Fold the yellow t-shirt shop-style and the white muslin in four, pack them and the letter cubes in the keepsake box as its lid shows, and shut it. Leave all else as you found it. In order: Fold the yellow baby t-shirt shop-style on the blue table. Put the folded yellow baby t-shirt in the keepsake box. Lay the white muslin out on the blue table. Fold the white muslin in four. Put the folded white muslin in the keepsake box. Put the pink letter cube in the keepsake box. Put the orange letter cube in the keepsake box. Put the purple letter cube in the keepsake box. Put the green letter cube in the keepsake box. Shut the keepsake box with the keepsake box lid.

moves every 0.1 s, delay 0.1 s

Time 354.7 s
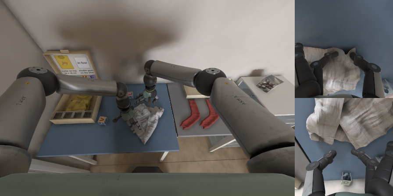C552 R507664368500600506400500499038t500471645i523602629m500526647r477603629e560568319 L472676335500600500435500576030t500525644i523399630m500477646r477398630e414564313 E500552

L500503499m500498501
Lt500501501m500500501
L500502498t500496499i500500501m500508498r500501501
Lt500491498i500503503m500514496r500504504
Lt500489496i500506505m500517494r500508506
Lt500490497i500506505m500513496r500507506
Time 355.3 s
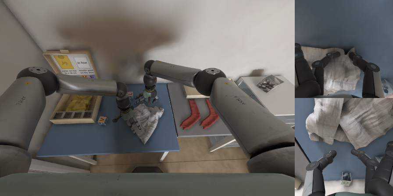C553 R507664367500600506400500499038t500471645i523602629m500526647r477603629e560568318 L472676335500600500435500576012t500518643i523400631m500489643r477402633e414563312 E500552

L501502498i500506505m500507498r500506505
Lt500505503i500495496m500490505r500493494
L500501498t500506503m500491505
L500502498t500506504m500489505r500496497
Lt500506504m500495503r500495496
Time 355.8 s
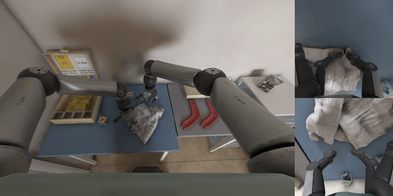C552 R507664368500600506400500499038t500471645i523602629m500526647r477603629e560568319 L472677335500600500435500576009t500515642i523398630m500489644r477401632e414564313 E500552

Lt500502503m500496502
L500503499t500501501i500501501m500502500r500498498
L500503499t500497499i500505504m500509497r500502501
Lt500495498i500506505m500513495r500506505
L500502498t500493498i500506505m500513495r500507505
Li500506505m500510496r500505504
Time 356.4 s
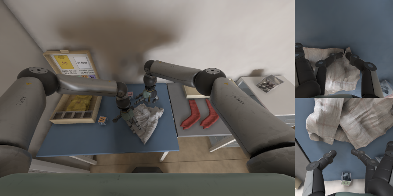C553 R507664368500600506400500499038t500471645i523602629m500526647r477603629e560568318 L472677335500600500435500576001t500512642i523402633m500494643r477405636e414564312 E500552

Li500506505r500504503
Lt500493498i500507505m500510496
Li500506504
L501503498r500501501
Li500504502m500511495
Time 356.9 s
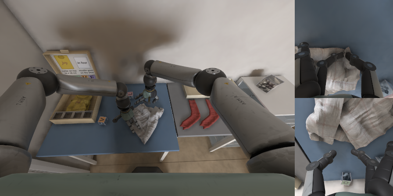C552 R507664368500600506400500499038t500471645i523602629m500526647r477603629e560568318 L471677335500600500435500576000t500512643i523411640m500494644r477410640e414564313 E500552

Li500504502
Li500504502
Li500505502
Li500505502
Li500505502
Rm500501500 L500502498i500504502
R500499499500499500500t500498500m500502500 L500498498
R498499499500498500500t500499500m500501500 L500493498
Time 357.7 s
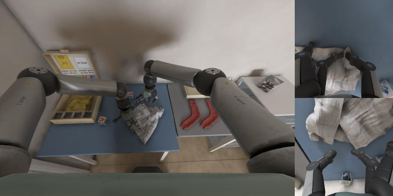C553 R507664368500600506400500498039t500470645i523602629m500527647r477603629e560568318 L471676335500600500435500576000t500512643i523422645m500494644r477411640e414563312 E500552

R497499499500497500500t500497500m500504500 L500488498
R497499499500496500500t500499500m500501500 L500487498t500492497
R496499498500496500500t500497500m500504500 L499488498
R494500498500495500500t500499500m500501500 L497489499
R493500499500494500500t500496500m500504500 L495490499500501500500m500512495
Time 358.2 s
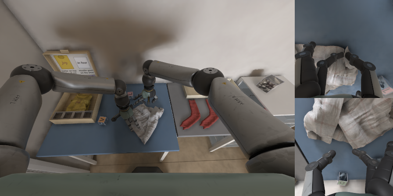C553 R505664368500600505400500491044t500468645i523602629m500531647r477603629e557568318 L470670335500600500435500576000t500512643i523422645m500494644r477411640e412560312 E500552

R493500499500494500500t500499500m500500499 L493491498
R492501498500494499500t500496500m500503500 L490491497500501500500
R491501497500494499500t500499500m500501500 L488491497
R490500497500494500500t500496500m500504500 L488492497500501501500
R490500498500494500500t500499500m500501500 L489494497t500491497
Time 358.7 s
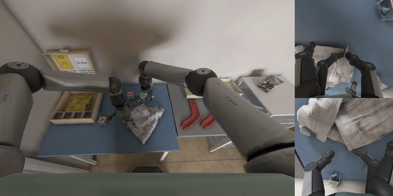C553 R500665367500600505402501480049t500466645i523602629m500533647r477603629e551568318 L465666334500600500436500577000t500512643i523422645m500494644r477411640e407557310 E500552

R490501498500494500500t500496500m500504500 L491494498500501500500m500512494
R490501498500493500500t500499500m500501500 L492495498500502500500
R490501497500492500500t500497500m500503500 L492495498500502500500m500513494
R489500497501492500500t500499500m500501500 L492496497500502500500
R490501498501492500500t500497500m500503500 L493496497
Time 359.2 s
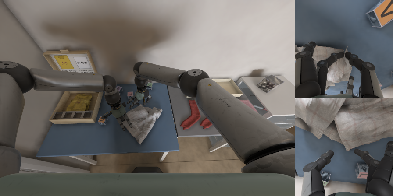C553 R493666367500600505406502465055t500463645i523602629m500536646r477603629e544568316 L459664333500600500439500579000t500512644i523422645m500494645r477411640e402555307 E500552

R489501498500491499500m500502500 L494497498500501500500
R493501498500494499500 L496498499500501500500
R497499498500498500500
hold
L502498499
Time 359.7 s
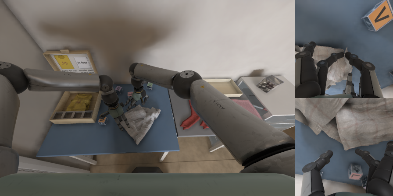C553 R490666367500600505409502458059t500461645i523602629m500538646r477603629e539568315 L458663333500600500440500580000t500512644i523422645m500494645r477411640e400555306 E500552

R502499498
hold
hold
R503499497500506503500
R505499496499512505500
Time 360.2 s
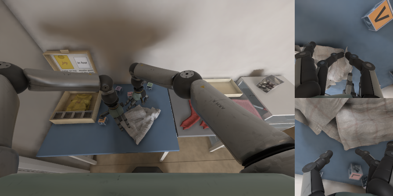C553 R490666366499600505408501462059t500461645i523602629m500538646r477603629e542568315 L458663333500600500440500580000t500512644i523422645m500494645r477411640e400554306 E500552

R506499496498513505500
R505499496499514506500
R504499496499514506500
R504499497498514506500
R503499497498514506500
